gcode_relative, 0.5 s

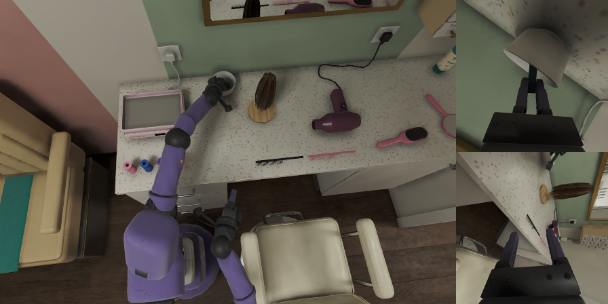R 302 187 138, 27 86 -43, 25 37 89, 47. L 312 701 81, 28 79 -54, -88 -2 -48, 13. Camera 272 21 1018, 4 35 -93, 99 -11 0

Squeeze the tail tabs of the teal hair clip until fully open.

T2 G91 G1 X-0.4 Y-1.2 Z0.9 A0.0 B0.0 C0.0 S0.0
